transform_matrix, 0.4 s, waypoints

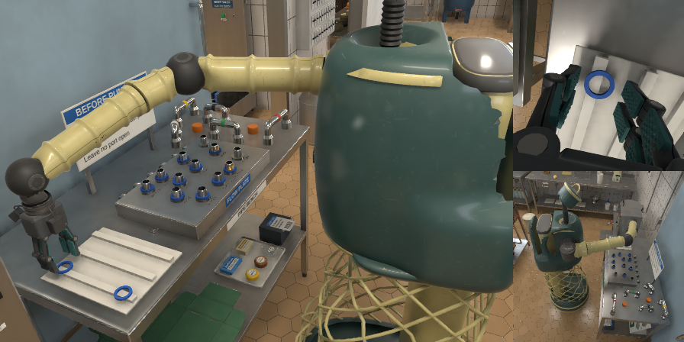R 785 300 51, -1 0 -100, -19 -98 0, 53. Base. Camera 51 925 750, 27 -81 -51, -96 -28 -6
matrix: 0.982 -0.191 -0.008 0.785 -0.191 -0.982 -0.001 0.300 -0.008 0.003 -1.000 0.051; gripper: 0.053
base: 0.000 0.000 0.000

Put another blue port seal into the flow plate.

matrix: 0.982 -0.191 -0.006 0.786 -0.191 -0.982 -0.001 0.299 -0.006 0.002 -1.000 0.025
base: 0.000 0.000 -0.001
